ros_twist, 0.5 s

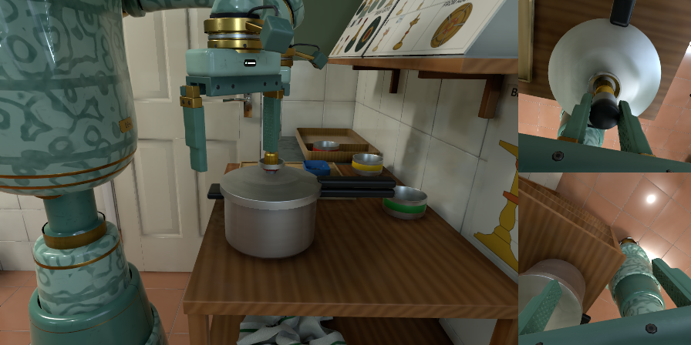R 388 -249 1095, 1 -1 -100, -71 -71 0, 110. L 443 -28 1074, -1 0 -100, 0 -100 0, 30. Base. Camera 415 -647 1207, 0 94 -33, 100 0 1

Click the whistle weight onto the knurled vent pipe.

right_twist: {linear: {x: 0.000, y: 0.000, z: 0.000}, angular: {x: 0.00, y: 0.00, z: 0.00}}
right_gripper: {position: 0.110}
left_twist: {linear: {x: -0.002, y: 0.000, z: -0.017}, angular: {x: 0.00, y: 0.00, z: 0.00}}
left_gripper: {position: 0.021}
cmd_vel: {linear: {x: 0.000, y: 0.000}, angular: {z: 0.000}}
